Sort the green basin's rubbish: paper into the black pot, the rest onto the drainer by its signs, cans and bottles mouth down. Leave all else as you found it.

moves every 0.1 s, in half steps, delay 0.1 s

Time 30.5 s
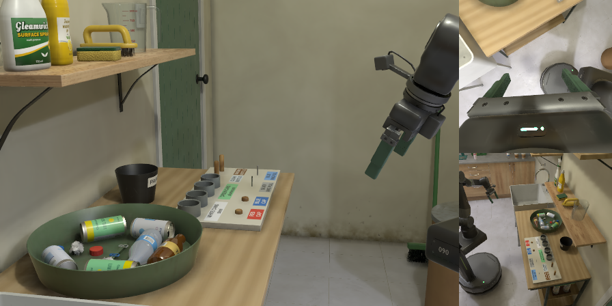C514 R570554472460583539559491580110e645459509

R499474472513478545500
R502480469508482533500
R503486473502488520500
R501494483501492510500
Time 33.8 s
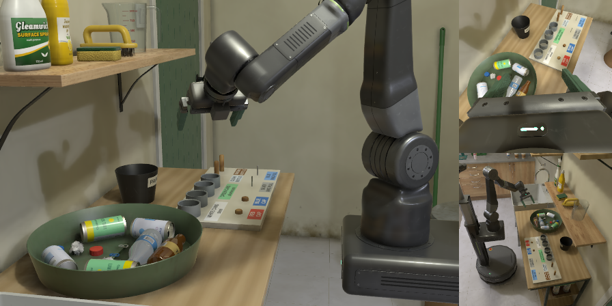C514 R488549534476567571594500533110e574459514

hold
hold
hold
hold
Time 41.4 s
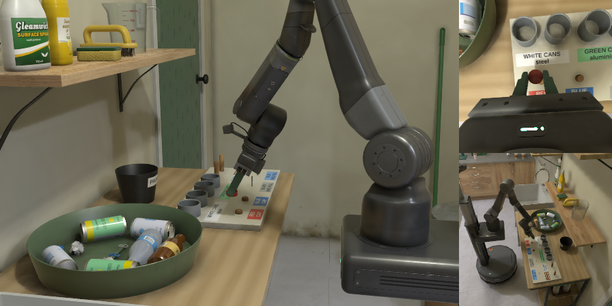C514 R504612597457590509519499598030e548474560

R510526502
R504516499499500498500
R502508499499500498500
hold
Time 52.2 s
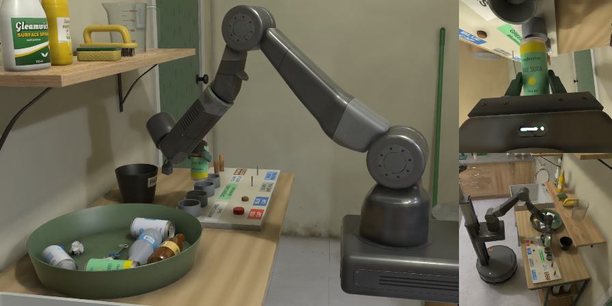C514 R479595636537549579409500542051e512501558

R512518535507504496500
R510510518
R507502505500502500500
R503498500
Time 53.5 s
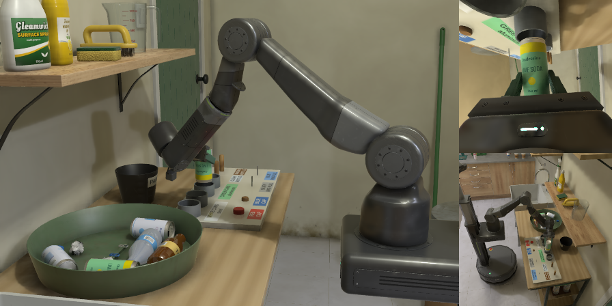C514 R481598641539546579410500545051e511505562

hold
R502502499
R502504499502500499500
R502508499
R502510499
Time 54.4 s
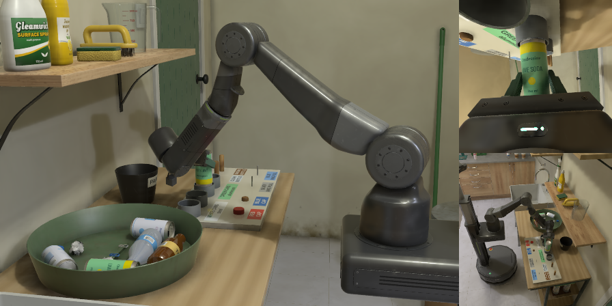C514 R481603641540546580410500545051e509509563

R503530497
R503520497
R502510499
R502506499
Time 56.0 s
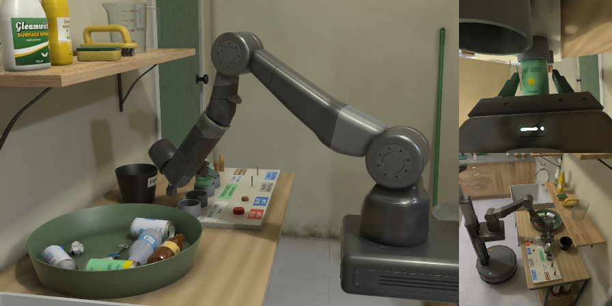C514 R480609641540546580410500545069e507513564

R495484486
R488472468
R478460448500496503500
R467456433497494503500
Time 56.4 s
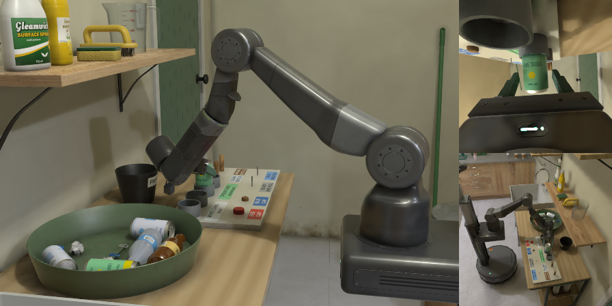C514 R477603633538546580410499543069e507509559

R458462409493492504500
R449476390487490506500
R445484378481488509500
R444488376477488510469
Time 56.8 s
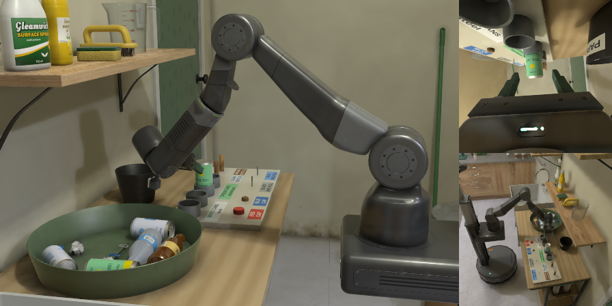C514 R466598610529557577407499536069e508501544

R446490375474490513500
R446490375474490513500
R446492375474490513500
R444496376472490514500
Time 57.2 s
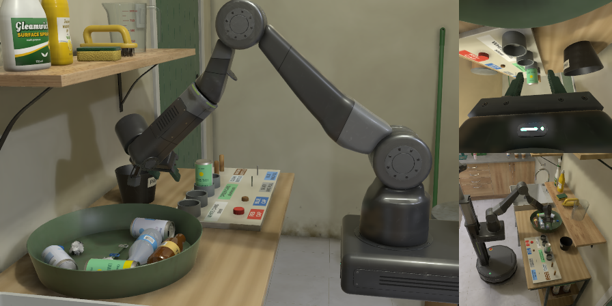C514 R454597583518572567404497529038e510495530

R444506376471490512500
R444514376471490509500
R450532379471490507500
R453548387473492505500
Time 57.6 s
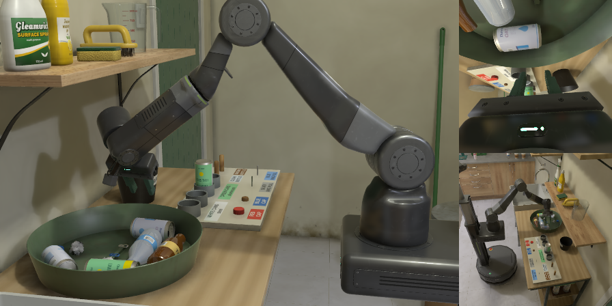C514 R443600560509584553403496523038e510495519

R461560407479494503500
R469564431483494499500
R484552461
R494536484496498498500
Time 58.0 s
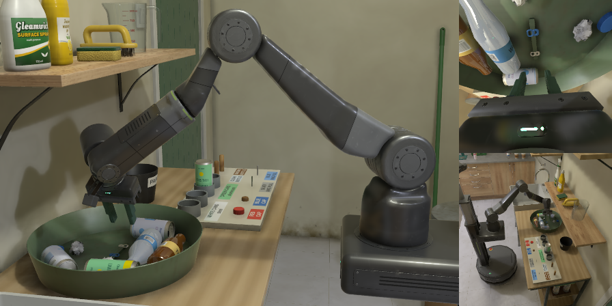C514 R436613544507590543402498520038e504503512

R500520497499500498500
R501512502
R501504502
hold
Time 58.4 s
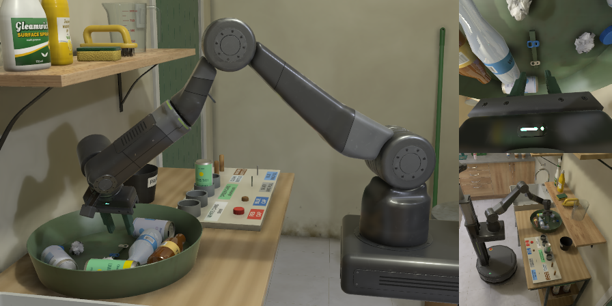C514 R436616544508590543402499520038e502506512

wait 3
R503500503
hold
R503498503
hold
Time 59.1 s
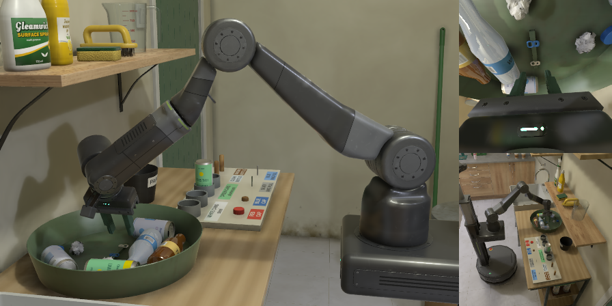C514 R436617544508590543402499520038e502506512

hold
R501510502499500498500
R500520503
R501532507
R502536509
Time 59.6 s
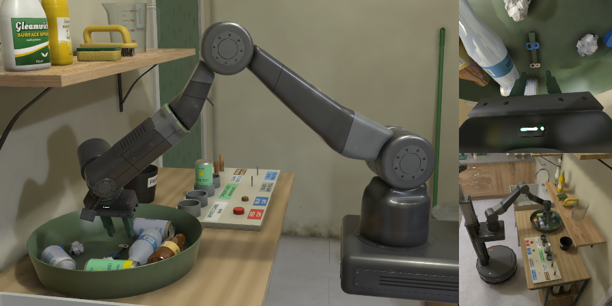C514 R436621545509590542402500520038e500508513

R504530507
R504520505
R503512503
R503508503
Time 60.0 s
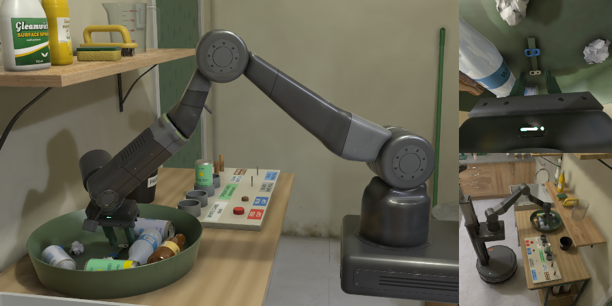C514 R436626546508590542402500520038e498511513

hold
hold
R501498502500500500482
hold
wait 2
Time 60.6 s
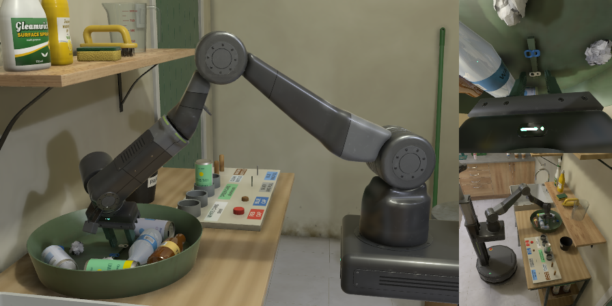C514 R436627546509590542402500520038e498512513

hold
hold
hold
hold
R502480499
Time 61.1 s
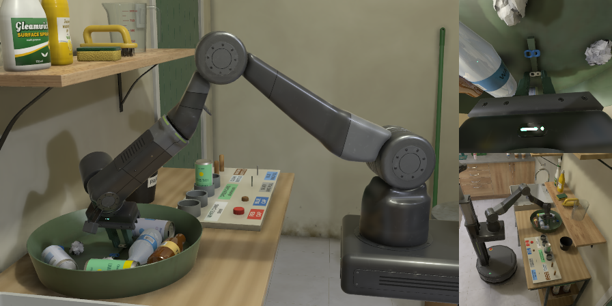C514 R436626546509590542402500520023e498512513

R502460496
R503450497
R508452506
R524446530498498501500
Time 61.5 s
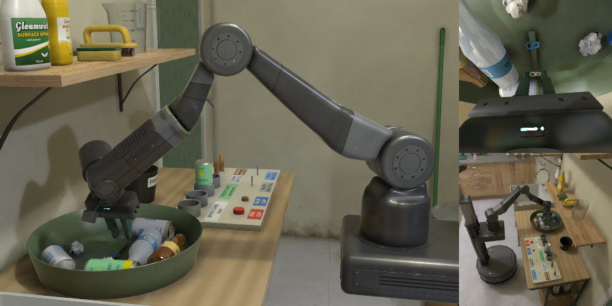C514 R437616547508590542402500519023e502506514

R540440555496496501500
R557440577494490500500
R565448592493486498500
R570456598493482498500
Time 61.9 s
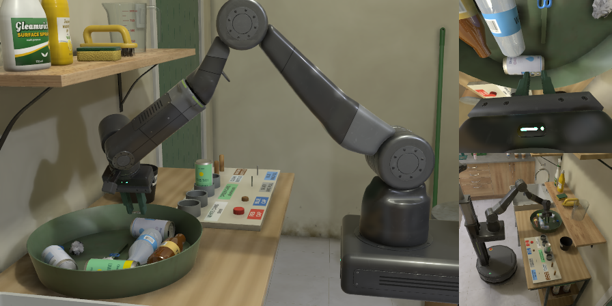C514 R449605564505592539401501511023e512492523

R572464599492480499500
R572472599493480501500
R571478602496482501500
R571484602497484500500
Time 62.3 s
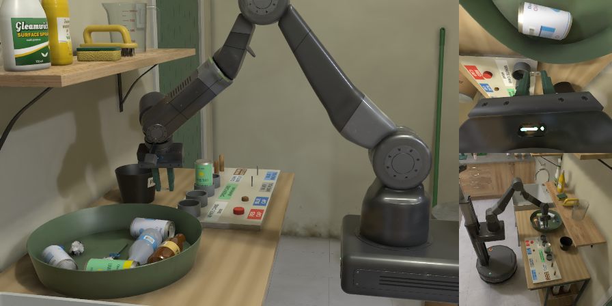C514 R464599586500594535400501497023e524482535

R573488604498484501500
R573492604500484503500
R573494604501484504500
R573498604503486503500
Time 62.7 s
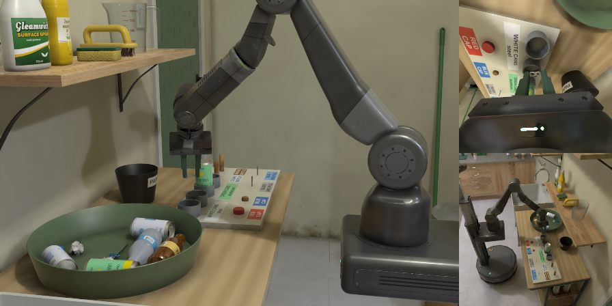C514 R477598605494594534401499486023e533478547

R573500604504486505500
R573502604505486503500
R573504604508486503500
R573510604510486502500
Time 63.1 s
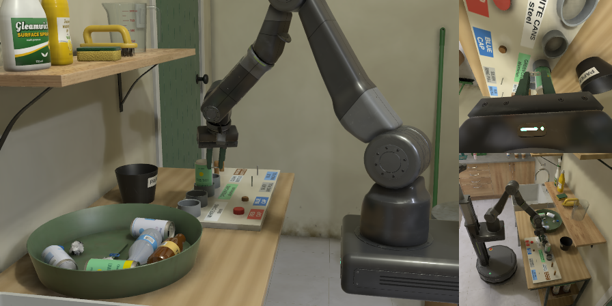C514 R494599631487592536403497475023e540478559

R573514604510488502500
R573520604510490502500
R570526598510492499500
R560536583
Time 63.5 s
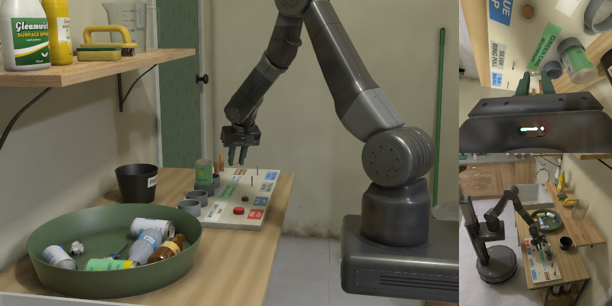C514 R508604650484590541405498468023e546482573

R547542563503500497500
R529540539
R516532518500500497500
R508520506
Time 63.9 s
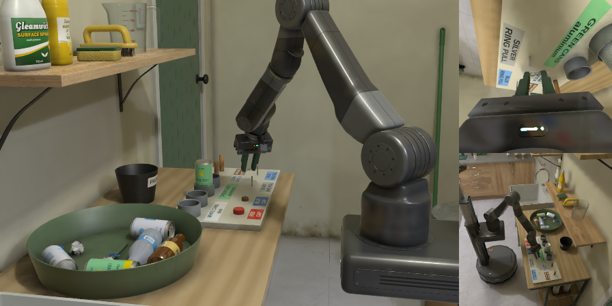C514 R515612660486590541405500468023e546488582

R504514502
hold
hold
hold
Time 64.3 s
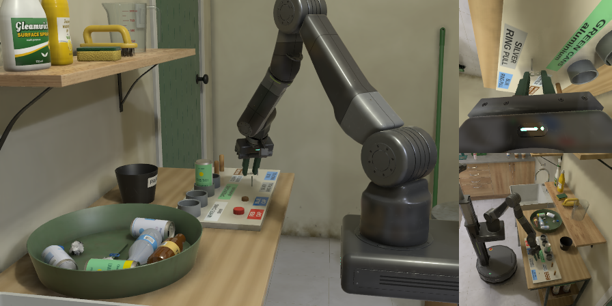C514 R515614660486590541405500468023e545490584

hold
hold
R500498494
hold
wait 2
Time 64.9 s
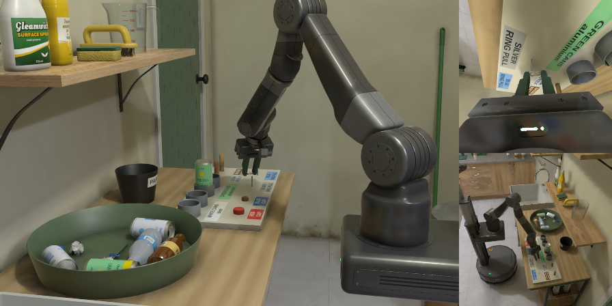C514 R515614660486590541405500468023e545489583

R503500497499502498500
R505502496
R503504495
R502508496
R502512499
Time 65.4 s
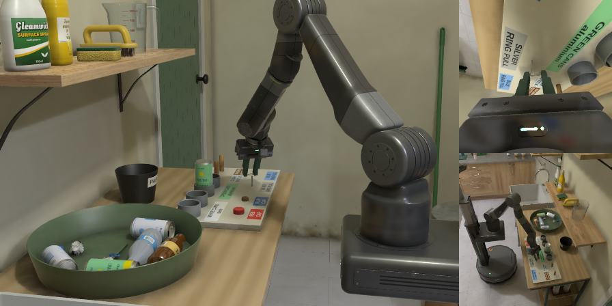C514 R515615659487590541405501468023e545490584

R502516499
R503522497
R502526496
R500522497
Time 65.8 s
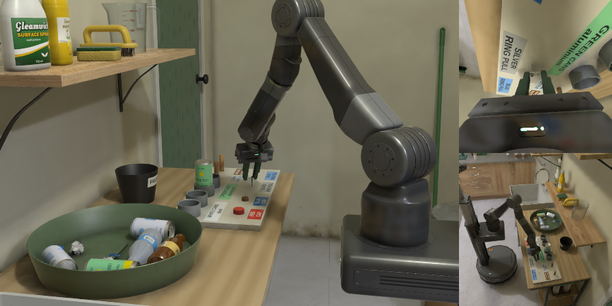C514 R516620659487590541405501468023e543493586

R502516499
R502510499
hold
R503500497
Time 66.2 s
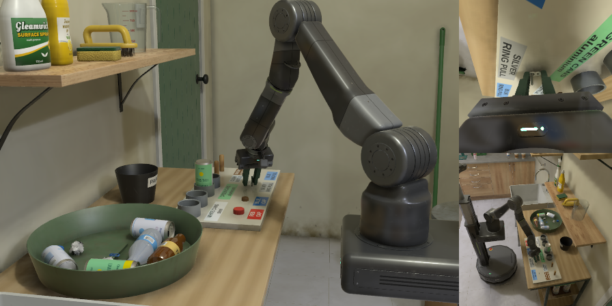C514 R515623660487590541405501468023e542495588

hold
hold
R500498497
hold
R500498497498500501511
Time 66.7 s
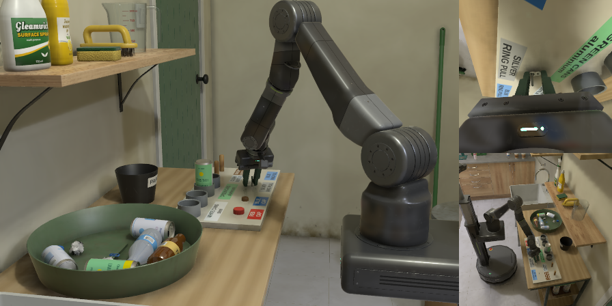C514 R516623659487591541405501469023e543495588

R502498499
hold
hold
hold
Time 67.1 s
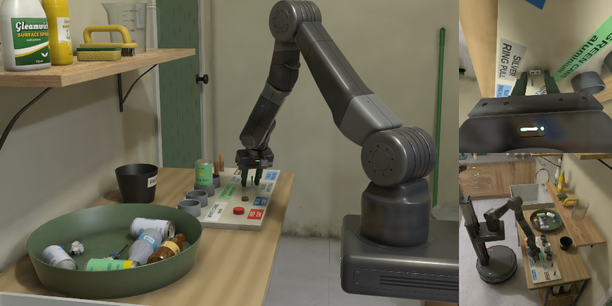C514 R516623659487591540405500469034e543495588

hold
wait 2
R502480496
R501460492
R498444486501500502500
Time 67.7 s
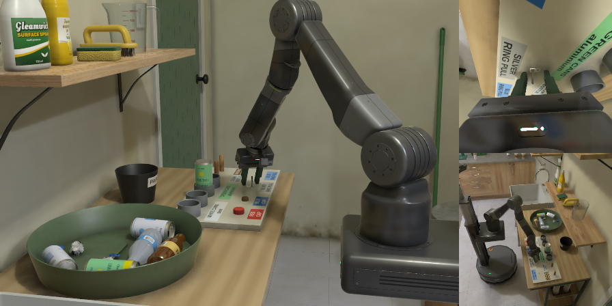C514 R516619659487591540405500469034e544492585

R492438475503500503500
R475426453501502507500
R458418431498504510500
R443424414494508511500
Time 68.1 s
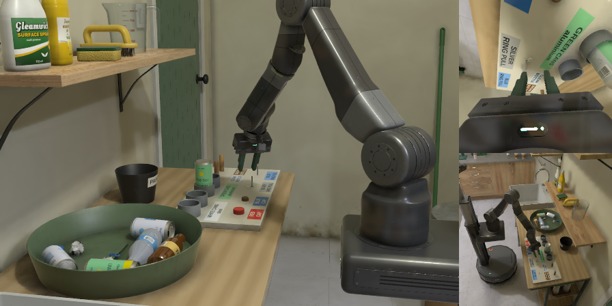C514 R509602648482590540405495471034e547481573

R436434407488512513504
R433450399482516513500
R429460395480516510500
R426476392477514510500
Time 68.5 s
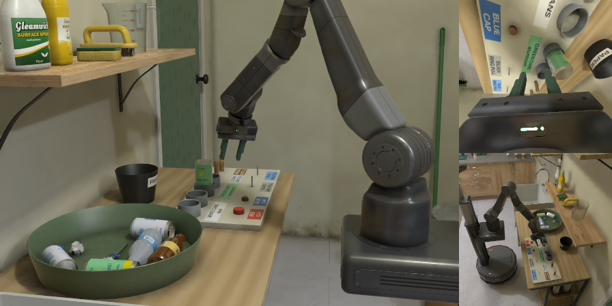C514 R494592626479593531403484483038e547474558

R425486390475512508500
R426498389473512505500
R425504388470512502500
R425514388469512501500
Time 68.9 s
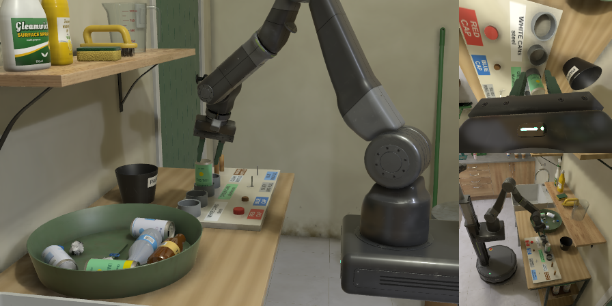C514 R480592606478596517403478494038e543473550

R426518389469512501500
R429524389467512499500
R429526389466510498500
R428528391466510495500
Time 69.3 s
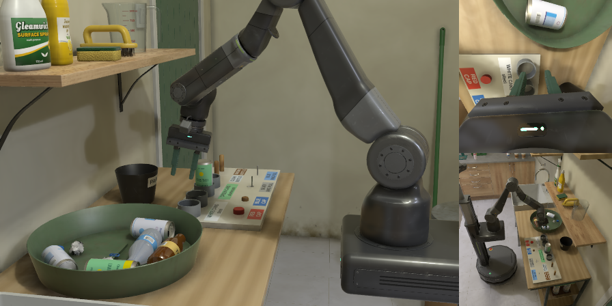C514 R465597582479598496402479507038e533477545

R429530392465512494500
R430532391465512494500
R432532392466510492500
R432534392468508491500
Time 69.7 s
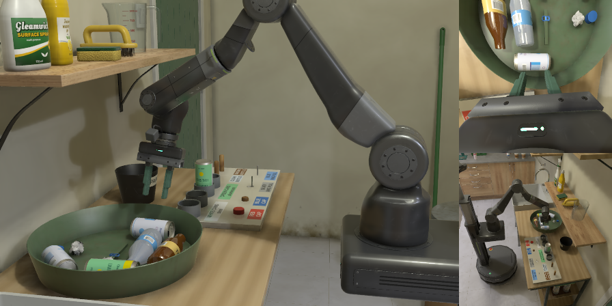C514 R448604557484595472403489520038e521486541

R432536395469506490500
R438540403475500493500
R449542417482496495500
R465540443489496496500
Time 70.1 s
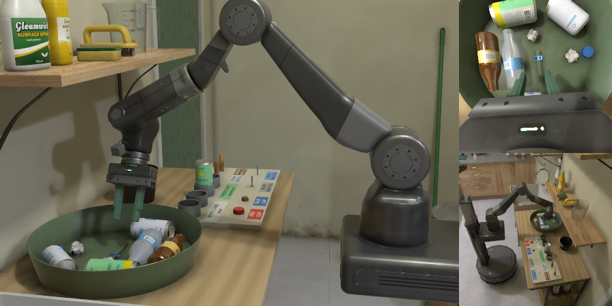C514 R436611539489590458402498521038e509497537

R481534466
R493522483499498498500
R498512491
R500506497
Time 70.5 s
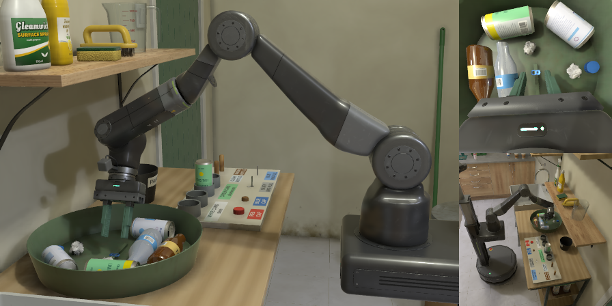C514 R433617534491589456402500519038e505502535

hold
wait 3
R501500502
R503500503
hold
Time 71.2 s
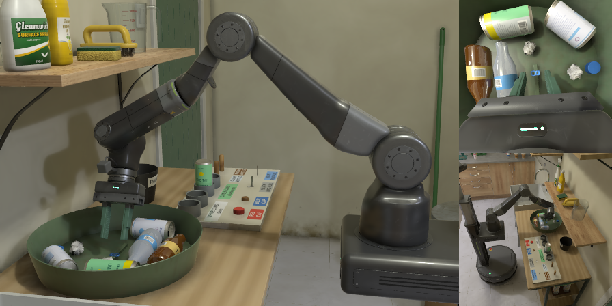C514 R433617534491589456402500519038e505503535

hold
hold
R502508499
R502518496497500500500
R502528493
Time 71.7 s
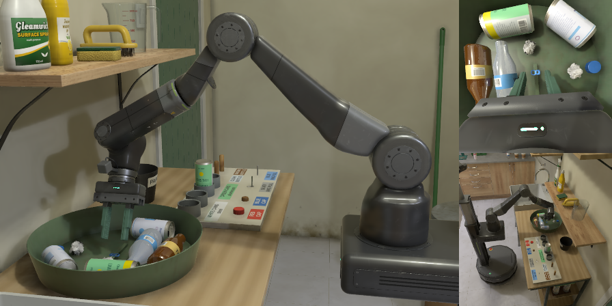C514 R434619534491589456402500519038e504504536

R502532493
R499528493
R500520494
R502512496
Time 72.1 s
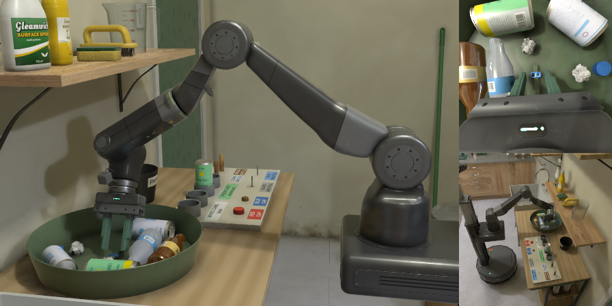C514 R433625532491589455402500519038e501507535

R502506499
hold
hold
R503498500501500502482
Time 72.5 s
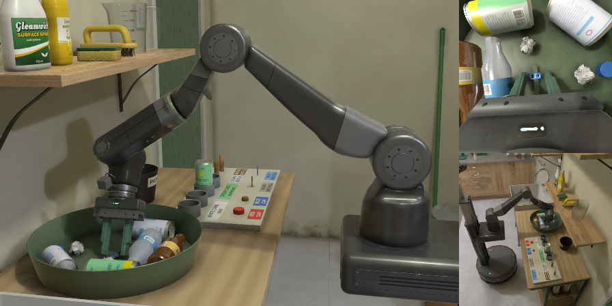C514 R433626532491589455402500519038e501508535

hold
R502498499
hold
hold
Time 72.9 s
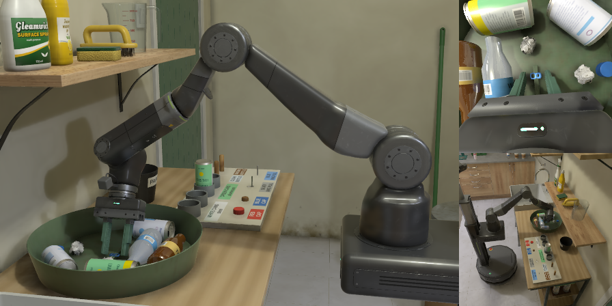C514 R433626532491589455402500519038e501508535

hold
hold
hold
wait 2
R503480503
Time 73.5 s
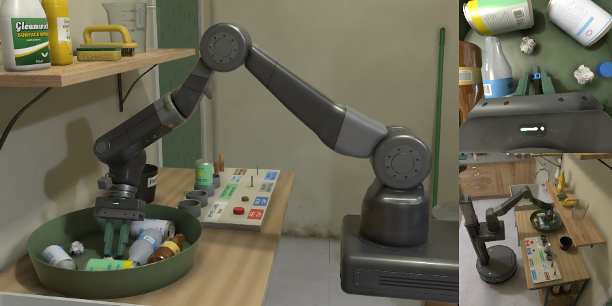C514 R433626532491589455402500519023e501508535

R502460506
R505450509500502500500
R510452518500506500500
R525446547500514500500
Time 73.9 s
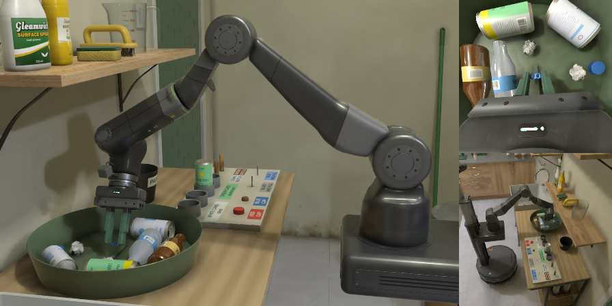C514 R435616535489589456403500523023e505502536

R542442575502522499500
R554446594503532497500
R556452600505538496500
R559458603505542493500
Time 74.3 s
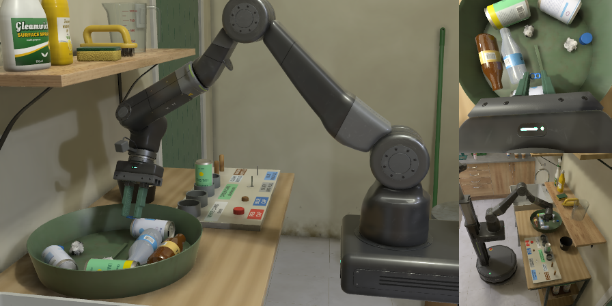C514 R444606553482590460409501542023e516491544

R559464603505546493500
R558470606505546493500
R558472606505546496500
R560476604505548496500
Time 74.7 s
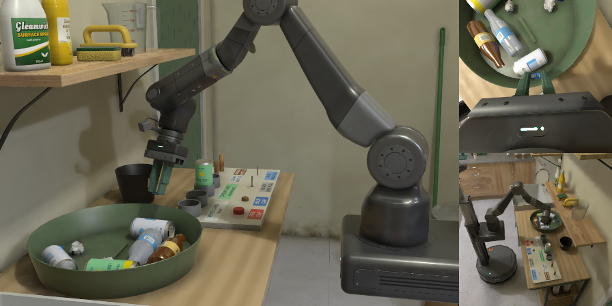C514 R458599578473592472432502573023e528483551

R561478606505548496500
R561480606503548497500
R561484606504548499500
R561486606504548499500
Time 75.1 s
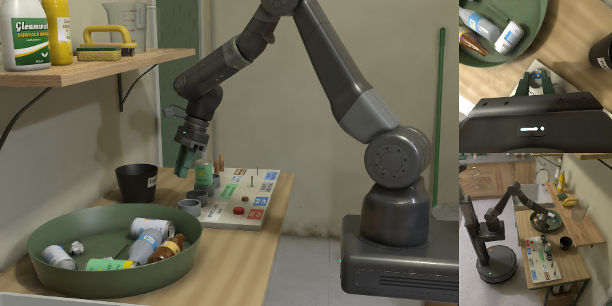C514 R469596599467593483458502591023e537479558

R563488607503548500500
R561490609503548500500
R563492607503546500500
R563494607504546502500
